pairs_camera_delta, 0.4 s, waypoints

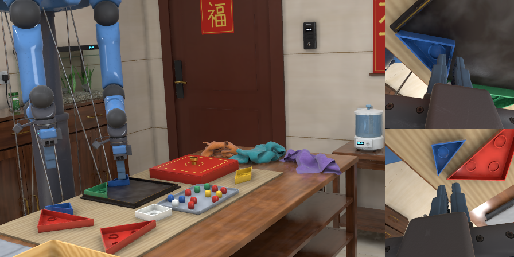R -467 117 1678, 8 98 19, 40 14 -90, 9. L -274 180 1969, 6 98 18, 17 16 -97, 13. Base. Camera 1386, -6 -98 -18

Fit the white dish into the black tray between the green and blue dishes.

R: position x=+109 y=+39 z=-26 rotation rx=+3.0 ry=+24.6 rz=-4.6 grip=+14 | L: position x=+33 y=-70 z=+44 rotation rx=-0.6 ry=-11.3 rz=-2.1 | base forward=+0 left=+0 turn_left=+0.0
